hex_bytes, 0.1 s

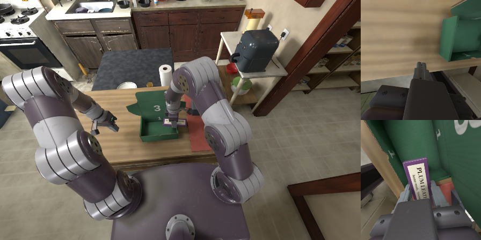R -32 692 420, 1 100 -1, 6 1 100, 49. L -357 667 358, 17 98 1, 98 -17 -12, 0. Base. Head -6 58. Camera 1714, 0 85 53, 100 0 0

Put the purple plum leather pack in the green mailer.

9277FA8098067FF78A835800800800800800800F1F800800800800800
